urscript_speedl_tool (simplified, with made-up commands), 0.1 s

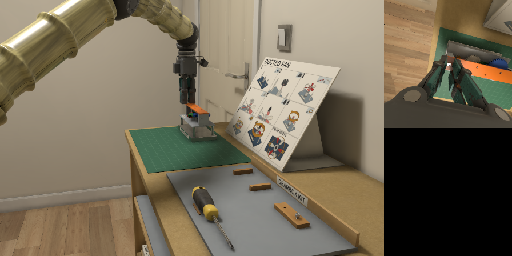R -19 244 1359, 0 100 0, 22 0 -98, 15. Base. Camera 360, 0 25 97, 100 1 0

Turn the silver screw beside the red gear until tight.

speedl(in_tool([0.004, 0.020, 0.006, -0.01, 0.01, -2.06]), a=5)
rq_move(221)
set_base([0.000, 0.000, 0.00])
